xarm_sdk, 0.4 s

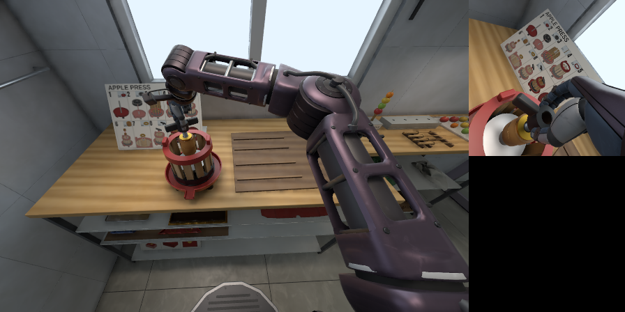R 554 143 257, 0 2 -100, 88 48 1, 29, tips 13 17 105, 20 57 105, 6 59 105, -9 36 47, -18 35 42. Base. Camera 133 -4 527, 71 -3 -70, -4 -100 0
arm.set_servo_cartesian([554.5, 143.4, 257.3, 179.4, -0.9, 118.4])
arm.set_gripper_position(303)
arm.move_thumb(12.6, 17.1, 104.5)
arm.move_index(19.8, 57.4, 105.1)
arm.move_middle(5.9, 59.3, 105.2)
arm.move_ring(-9.0, 36.1, 47.2)
arm.move_little(-18.4, 35.1, 42.4)
base.move(0.0, 0.0, 0.0)

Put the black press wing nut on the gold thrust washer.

arm.set_servo_cartesian([554.9, 142.6, 247.8, 179.5, -0.9, 118.4])
arm.set_gripper_position(148)
arm.move_thumb(13.9, 37.1, 99.5)
arm.move_index(18.3, 47.8, 102.3)
arm.move_middle(5.5, 48.4, 101.3)
arm.move_ring(-9.1, 36.3, 47.1)
arm.move_little(-18.1, 35.1, 42.2)
base.move(0.2, -0.2, 0.0)
